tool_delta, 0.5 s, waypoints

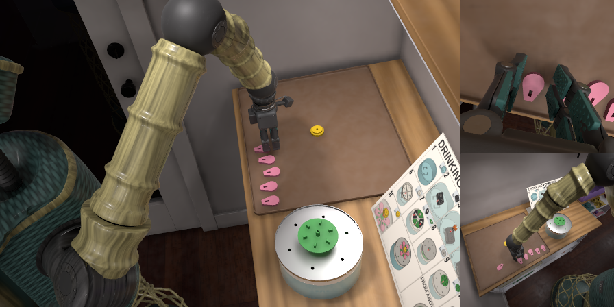R -60 1099 1028, 0 100 1, 9 1 -100, 39. Base. Camera 1142, -12 74 66, 99 16 0

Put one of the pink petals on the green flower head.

R499500520500500500500 B500500500
